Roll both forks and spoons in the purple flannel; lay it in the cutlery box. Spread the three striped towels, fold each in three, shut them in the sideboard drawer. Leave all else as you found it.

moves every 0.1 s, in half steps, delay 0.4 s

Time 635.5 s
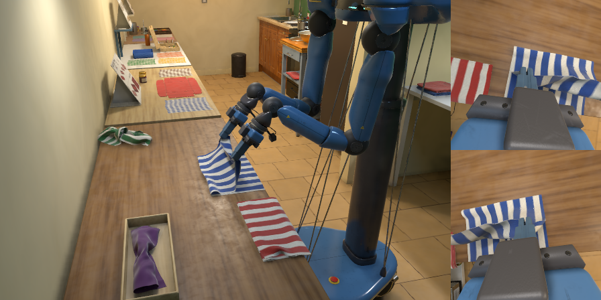C525 R496657613439578486477500597002e596641659 L507657563439578486477500597002e616641558

R559506512499500512500 L559506514498500513500
R553506512497500510500 L553506512499500512500
R544506511496500509500 L544506511498502509500
R531504508498500506500 L531506508498500506500
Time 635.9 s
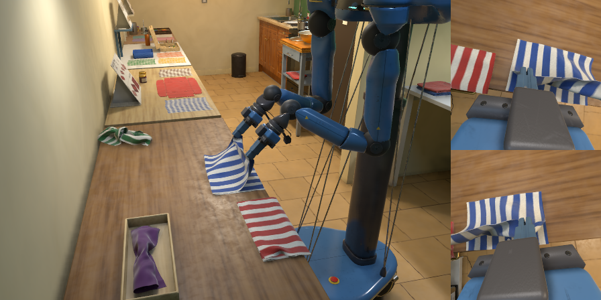C525 R510658617432572484477500597002e612640670 L521657566432572484477500597002e633640553

R519504504500500503500 L519504504498500503500
L507502500499500502500
R500500500 L500500500
hold
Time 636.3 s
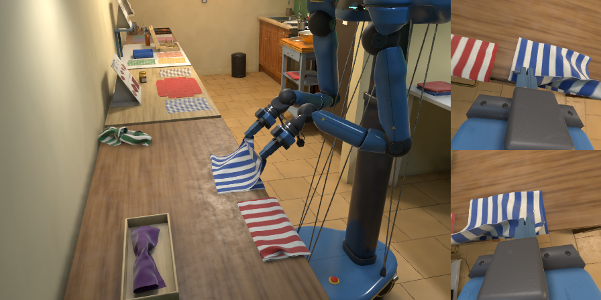C525 R522659619426565483478500597002e623636682 L533659569426565483477500597002e647637545

hold
hold
hold
hold
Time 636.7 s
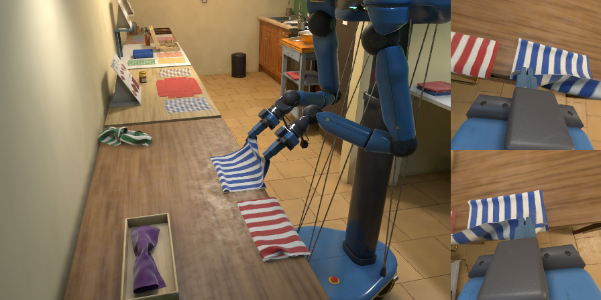C525 R524659620425564483477500597002e625635685 L535659569425564482477500597002e649636543

hold
R506500499 L506500499
R512502501 L512502501
R516502502 L518502503
R516502502 L518502503
R514502501 L516504502
R512502501 L513504502
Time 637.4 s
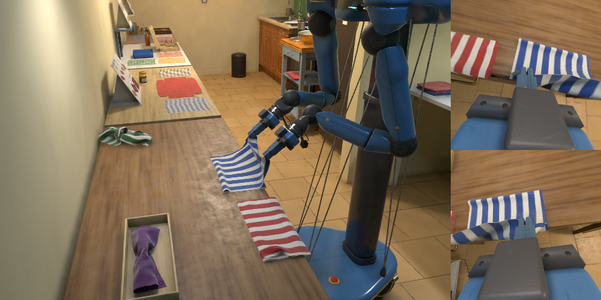C525 R525659620425564483478500597002e625635685 L536659569425564482477500597002e649636542

hold
L502500501
hold
hold
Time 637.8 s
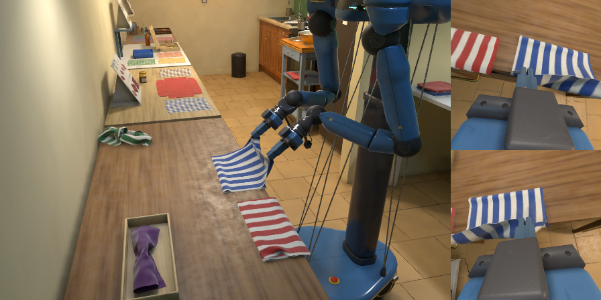C525 R528660620425564483478500597002e626634688 L540660570425564482477500597002e651634539

hold
hold
hold
L498500499
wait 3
R497496498 L496496499501500498500
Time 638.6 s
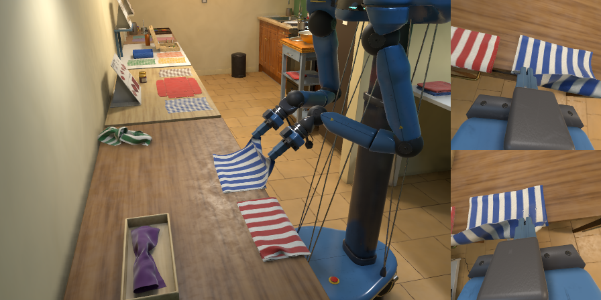C525 R529660620425564483478500597002e626633689 L540660570425564482477500597002e652634539

R491494496500500497500 L488494496501500496500
R481494496500500493500 L478492493500500493500
R472492494503500490500 L466492492503500490500
R465494494504500485500 L457494490504500488500
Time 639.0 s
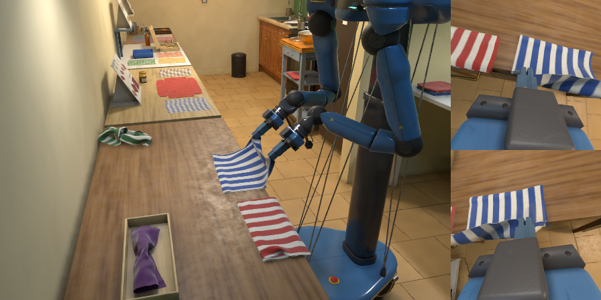C525 R529660620425564483477500597002e626633689 L540660570425564482477500597002e652634539

R460498493504500485500 L453498490504500485500
R457504490504500485500 L451504488502500484500
R458510489504500485500 L453510490504500485500
R457518490504500485500 L453518490502500487500
